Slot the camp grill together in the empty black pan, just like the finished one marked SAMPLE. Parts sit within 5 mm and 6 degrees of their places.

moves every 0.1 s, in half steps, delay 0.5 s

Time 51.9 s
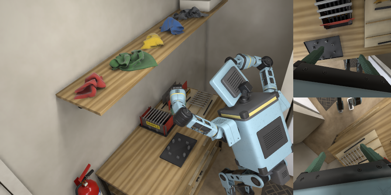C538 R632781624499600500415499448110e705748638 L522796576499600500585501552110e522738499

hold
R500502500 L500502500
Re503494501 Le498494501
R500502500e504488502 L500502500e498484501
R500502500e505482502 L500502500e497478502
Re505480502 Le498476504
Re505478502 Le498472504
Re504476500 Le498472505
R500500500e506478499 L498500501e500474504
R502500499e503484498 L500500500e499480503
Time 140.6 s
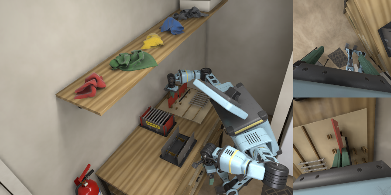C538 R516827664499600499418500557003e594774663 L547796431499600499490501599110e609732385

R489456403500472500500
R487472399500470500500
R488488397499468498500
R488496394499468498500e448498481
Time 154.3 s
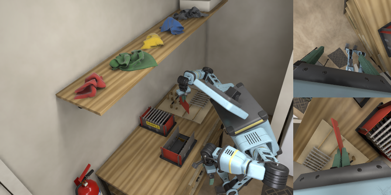C538 R537805613500600500407500464003e596772663 L547796431499600499490501599110e608731385

R489498391498466501500
R490506393497468499500
R490506400498470501500
R492508422500480500500e441494437
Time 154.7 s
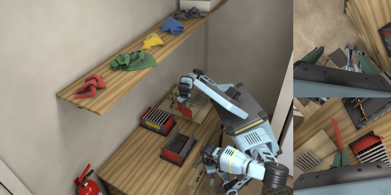C538 R535803586499600500421500439003e568769653 L547796431499600499490501599110e608731385

R496510447500490500500e464494456
R497506474
hold
hold
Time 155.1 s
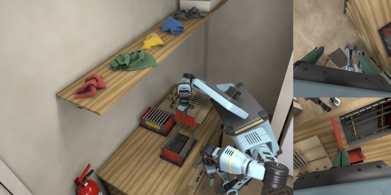C538 R532804563499600500438499421003e547768637 L546796431499600499490501599110e608731385

R501498502
hold
R499508503500498500500
R498518504
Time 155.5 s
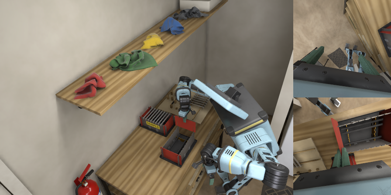C538 R531806555499600500442499419003e542767631 L547796431499600499490501599110e609731385

R499522503499498498500
R500522500
R500528500
R500534500
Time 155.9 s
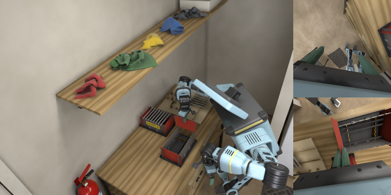C538 R531806556499600500442499418003e542767631 L547796431499600499490500599110e609732385

R502542499
R502542499
R500534500
R500526500
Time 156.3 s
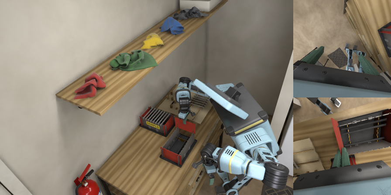C538 R531813556500600499443499418003e543771632 L547796431499600499490500599110e609732385

R502528499
R500532500e502510503
R500540500e502512503
R500544500
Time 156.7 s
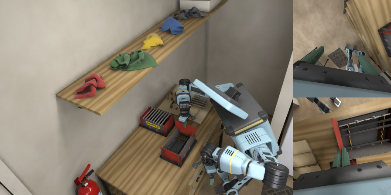C538 R531822556500600499443499418003e543776633 L547796431499600499490500599110e609732385

R502538499
R502528499
R500514500
R500502500
